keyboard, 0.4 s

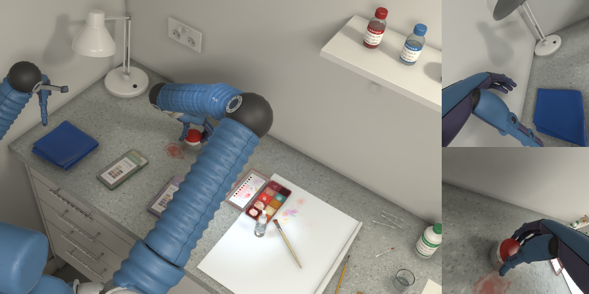R 2 1359 1248, 0 100 1, 99 0 15, 59, tips 11 7 145, 24 82 142, 6 82 142, -10 75 138. L -460 1206 1198, 0 100 0, 17 0 -99, 116, tips 15 27 139, 23 -111 142, 6 -111 142, -11 -112 137. Camera 1410, 6 75 66, 100 -8 0

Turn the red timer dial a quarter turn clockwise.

R> w1 e9 x15 thumb 1 1 0 index -1 -2 -2 ring 0 -2 0
